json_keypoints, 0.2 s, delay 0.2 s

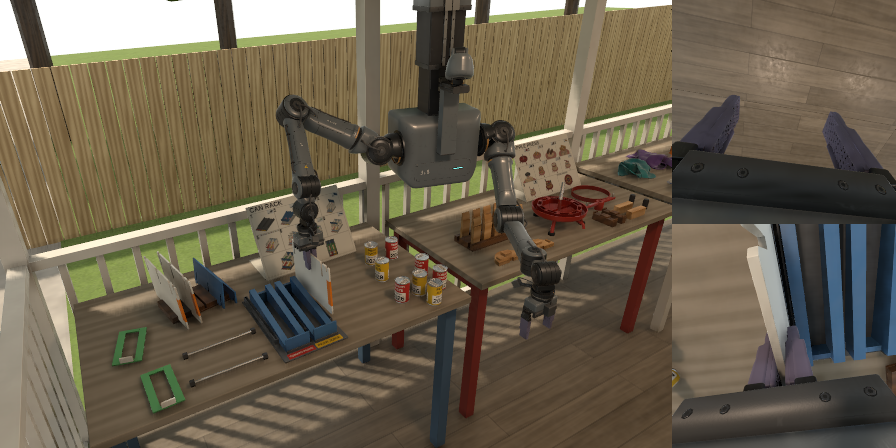R 233 -550 969, 5 2 -100, 28 -96 0, 10. L 624 99 840, 0 0 -100, -26 97 0, 94. Base. Camera 1722 -791 1872, -87 20 -44, 24 97 -4
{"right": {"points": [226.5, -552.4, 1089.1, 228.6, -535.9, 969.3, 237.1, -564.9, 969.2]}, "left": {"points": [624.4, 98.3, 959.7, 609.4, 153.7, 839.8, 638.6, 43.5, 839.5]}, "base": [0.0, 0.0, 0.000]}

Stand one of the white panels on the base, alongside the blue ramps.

{"right": {"points": [225.3, -548.1, 1090.6, 229.1, -542.5, 970.4, 234.7, -561.7, 971.3]}, "left": {"points": [624.5, 98.1, 959.7, 609.6, 153.5, 839.9, 638.7, 43.3, 839.6]}}
